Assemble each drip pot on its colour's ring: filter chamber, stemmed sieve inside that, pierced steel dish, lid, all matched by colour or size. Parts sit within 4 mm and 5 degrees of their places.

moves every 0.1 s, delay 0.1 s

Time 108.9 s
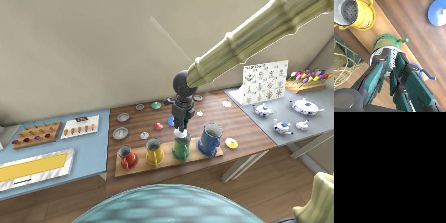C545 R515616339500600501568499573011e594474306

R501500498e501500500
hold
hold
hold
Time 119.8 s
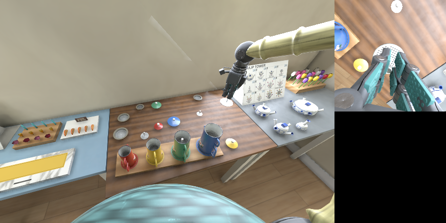C545 R582610387501600501568499573011e639499295

R469500455e498487486
R469500455e497487487
R469500455e496488488
R469500456
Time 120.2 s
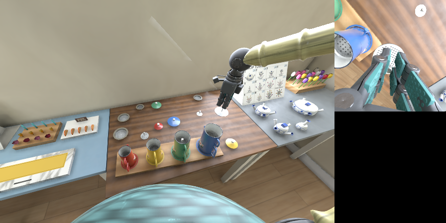C545 R569610368501600501568499573011e638493289

R470500457
R472500459
R476502466e494492495
R482502475e496496498
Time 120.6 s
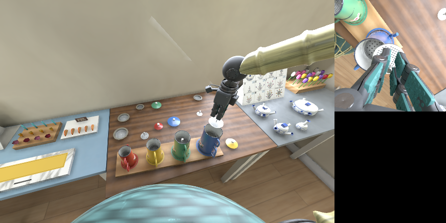C545 R557610351501600501568499573011e634486286

R490503485499500501500e498498500
R495502493
hold
hold
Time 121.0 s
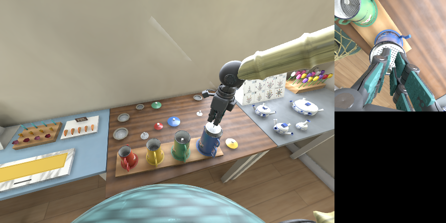C545 R554611346500600500568500573011e633486285

R499500500
hold
hold
R501501498
R502503497
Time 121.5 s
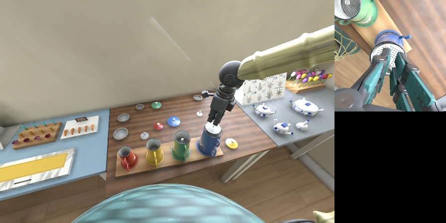C545 R554611346500600500568500573011e633486285

R502508497
R501514498
R500520499
R500525500e494506517
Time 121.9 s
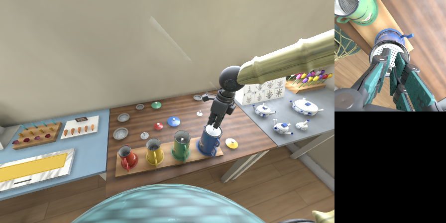C545 R555617345500600500568500573011e632486289

R499527500e494507520
R500527500e493507520
R500522500
R499516500
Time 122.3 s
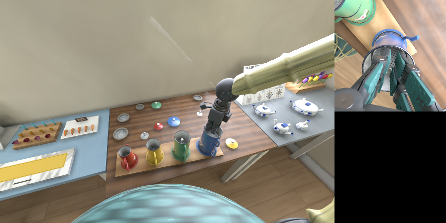C545 R555629345500600500568500573011e629489297

R499509499
R500504499
hold
hold
